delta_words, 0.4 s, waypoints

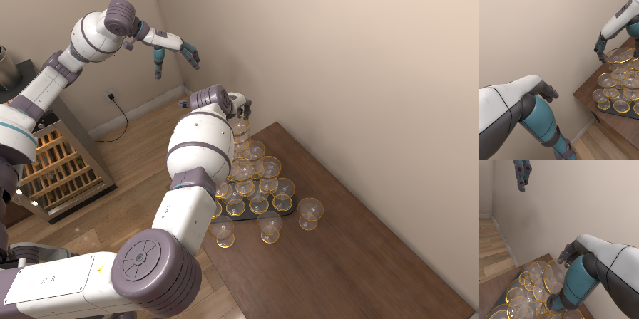R -100 787 700, 1 100 1, 45 -2 89, 78, tips 20 9 153, 30 107 155, 5 107 154. L -306 717 926, 0 100 0, -96 0 -29, 119, tips 21 13 152, 30 -130 154, 6 -130 154. Camera 1123, -9 81 58, 99 11 0

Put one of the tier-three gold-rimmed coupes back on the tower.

R down 1 tipaway 0 open 2t499499500i500501500m500501500 L right 0
